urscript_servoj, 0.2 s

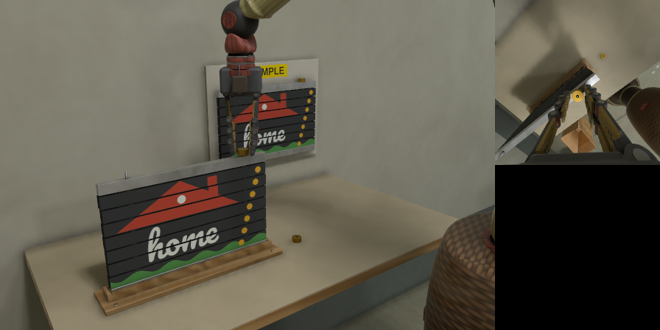R joints -3 17 19 86 0 58 -120, 637 37 290, 0 0 -100, -84 -54 0, 32. Torso joints 209. Base. Camera 20 820 538, 59 -76 -29, -80 -61 -2
servoj([-0.0586, 0.2893, 0.3328, 1.5005, 0.0031, 1.0114, -2.0884])
rq_move(194)
set_torso([0.209])
set_base([0.000, 0.000, 0.0000])

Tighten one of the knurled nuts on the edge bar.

servoj([-0.0593, 0.2872, 0.3350, 1.4995, 0.0030, 1.0147, -2.5977])
rq_move(255)
